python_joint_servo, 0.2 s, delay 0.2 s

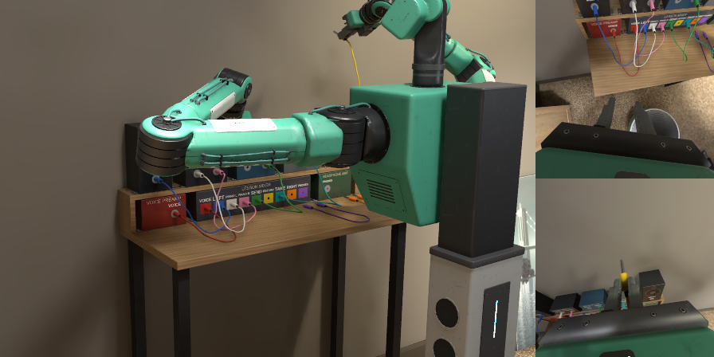R joints 105 46 -61 106 58 -92 51, 654 -252 577, 88 -1 -47, -1 -100 0, 12. L joints 97 85 -77 140 89 -80 36, 433 326 287, 44 -15 -89, -35 -94 -1, 34. Torso joints 666. Base. Camera -1108 1249 632, 80 -55 -22, -56 -83 1
right.servo_j([1.836, 0.805, -1.059, 1.842, 1.019, -1.598, 0.895])
right.gripper.move(0.012)
left.servo_j([1.693, 1.483, -1.338, 2.439, 1.559, -1.399, 0.625])
left.gripper.move(0.034)
torso.move(0.666)
base.move(0.000, 0.000, 0.000)

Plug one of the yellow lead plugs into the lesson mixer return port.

right.servo_j([1.780, 0.827, -1.068, 1.793, 0.995, -1.528, 0.842])
right.gripper.move(0.000)
